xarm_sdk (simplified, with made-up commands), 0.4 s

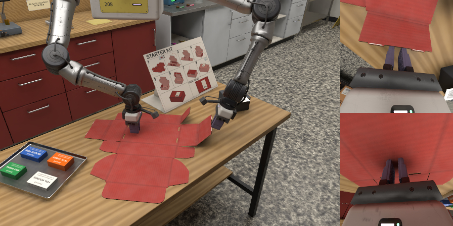R 321 63 15, 0 0 -100, 100 -3 0, 13. L 332 417 69, -1 -33 -94, -100 3 0, 13. Base. Camera 1319 316 740, -84 -8 -53, -10 100 0
right.set_servo_cartesian([321.5, 62.6, 14.9, -179.9, 0.0, 88.0])
right.set_gripper_position(120)
left.set_servo_cartesian([332.5, 416.9, 69.3, -179.9, -19.3, -91.8])
left.set_gripper_position(120)
base.move(0.0, 0.0, 0.0)

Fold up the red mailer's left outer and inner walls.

right.set_servo_cartesian([320.6, 62.4, 10.9, -179.8, 0.0, 88.2])
left.set_servo_cartesian([330.6, 332.1, 121.0, -179.9, -35.0, -92.3])
